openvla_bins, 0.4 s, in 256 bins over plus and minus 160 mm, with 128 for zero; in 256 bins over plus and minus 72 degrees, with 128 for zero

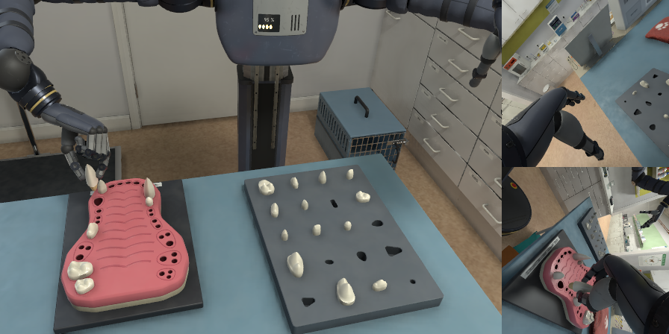R -299 10 862, 8 98 17, 98 -11 16, 7, tips 15 30 124, 16 61 125, 7 44 65, -10 42 58, -22 41 53. L 375 -106 713, -2 78 63, -8 -63 77, 96, tips 15 12 123, 21 -106 124, 4 -106 125, -13 -107 122, -28 -104 102. Base. Camera 682, 2 -78 -63

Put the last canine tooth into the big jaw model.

128 132 131 128 128 128 0 128 128 128 128 128 128 128 128 128 128 128 128 128 128 128 128 128 128 128 128 128 255 128 128 128 128 128 128 128 128 128 128 128 128 128 128 128 128 128 128
